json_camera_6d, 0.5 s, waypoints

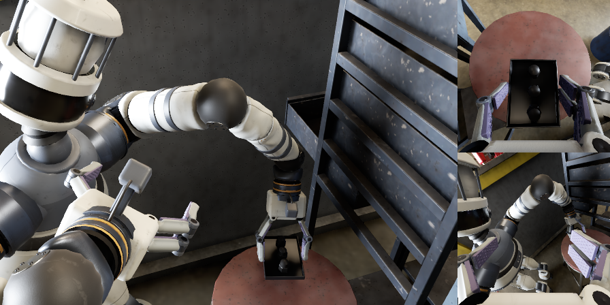R -112 52 528, 8 -24 97, 88 47 5, 120. L 126 236 956, -4 99 14, -100 -3 -3, 89. Camera 1499, -1 -79 -61
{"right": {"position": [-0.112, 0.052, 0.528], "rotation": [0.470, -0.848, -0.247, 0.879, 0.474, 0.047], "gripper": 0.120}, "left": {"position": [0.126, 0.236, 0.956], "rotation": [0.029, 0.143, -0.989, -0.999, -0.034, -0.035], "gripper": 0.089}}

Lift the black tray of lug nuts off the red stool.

{"right": {"position": [-0.112, 0.052, 0.528], "rotation": [0.470, -0.847, -0.248, 0.879, 0.474, 0.047], "gripper": 0.120}, "left": {"position": [0.124, 0.221, 0.966], "rotation": [0.305, 0.085, -0.949, -0.942, 0.170, -0.288], "gripper": 0.079}}
